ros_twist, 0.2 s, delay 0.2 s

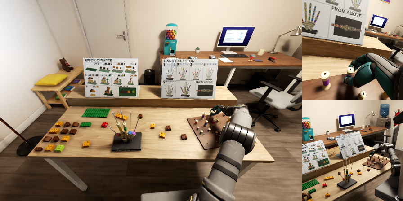R 595 -329 826, 27 44 -86, 85 -53 0, 26, tips 13 20 104, 20 59 105, 5 59 105. Base. Camera 26 151 1415, 78 -6 -62, -7 -100 0

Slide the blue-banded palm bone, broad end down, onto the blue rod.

twist: {linear: {x: 0.000, y: 0.000, z: 0.000}, angular: {x: 0.00, y: 0.00, z: 0.00}}
gripper: {position: 0.015}
thumb: {thumb_x: 0.000, thumb_y: 0.006, thumb_z: 0.000}
index: {index_x: 0.000, index_y: -0.011, index_z: 0.000}
middle: {middle_x: 0.000, middle_y: -0.012, middle_z: 0.000}
cmd_vel: {linear: {x: 0.000, y: 0.000}, angular: {z: 0.00}}
